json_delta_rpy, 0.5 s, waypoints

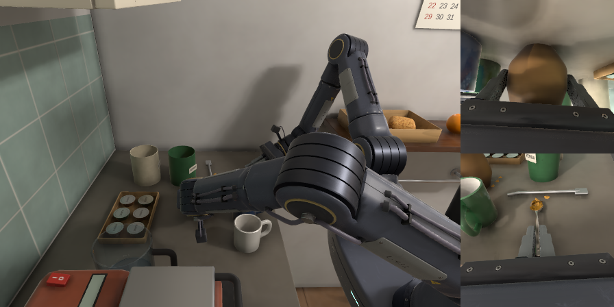R 362 -433 27, 86 24 -45, 26 -96 0, 7. L 521 -215 50, 0 -76 -65, 100 0 0, 90. Camera 479 435 563, -5 -88 -48, -100 3 3

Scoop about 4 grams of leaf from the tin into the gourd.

{"right": {"position": {"x": 0.2, "y": 0.3, "z": -11.4}, "rotation": {"roll": -0.4, "pitch": 0.2, "yaw": 0.2}, "grip": 0.00}, "left": {"position": {"x": 0.1, "y": 0.7, "z": 0.2}, "rotation": {"roll": -0.4, "pitch": 0.2, "yaw": 0.3}, "grip": 0.75}}
